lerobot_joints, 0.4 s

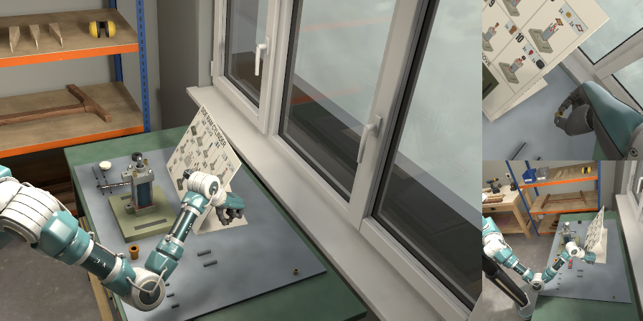R joints 20 35 11 98 20 -87 18, 553 -433 905, 1 -1 -100, 90 -44 1, 1, tips 15 36 124, 16 59 125, 7 45 63, -10 43 56, -22 42 51. Torso joints 696. Base. Camera -525 -883 1920, 77 30 -56, 40 -92 6
{"j1.pos": 19.9, "j2.pos": 34.6, "j3.pos": 10.8, "j4.pos": 98.3, "j5.pos": 19.9, "j6.pos": -87.2, "j7.pos": 17.6, "grip.pos": 1, "thumb_x.pos": 15.5, "thumb_y.pos": 36.5, "thumb_z.pos": 124.3, "index_x.pos": 15.8, "index_y.pos": 59.3, "index_z.pos": 125.3, "middle_x.pos": 6.9, "middle_y.pos": 45.1, "middle_z.pos": 63.1, "ring_x.pos": -10.4, "ring_y.pos": 42.5, "ring_z.pos": 55.8, "little_x.pos": -22.1, "little_y.pos": 42.2, "little_z.pos": 50.8, "t1.pos": 696.2, "forward.pos": 0.0, "left.pos": 0.0, "turn_left.pos": 0.0}

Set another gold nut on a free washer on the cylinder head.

{"j1.pos": 25.0, "j2.pos": 32.0, "j3.pos": 4.0, "j4.pos": 107.4, "j5.pos": 22.0, "j6.pos": -96.3, "j7.pos": 17.6, "grip.pos": 0, "thumb_x.pos": 17.0, "thumb_y.pos": 48.3, "thumb_z.pos": 120.4, "index_x.pos": 17.6, "index_y.pos": 47.6, "index_z.pos": 121.4, "middle_x.pos": 6.9, "middle_y.pos": 45.1, "middle_z.pos": 63.0, "ring_x.pos": -10.7, "ring_y.pos": 42.8, "ring_z.pos": 55.4, "little_x.pos": -21.7, "little_y.pos": 42.1, "little_z.pos": 50.7, "t1.pos": 696.2, "forward.pos": 0.0, "left.pos": -0.1, "turn_left.pos": 0.0}
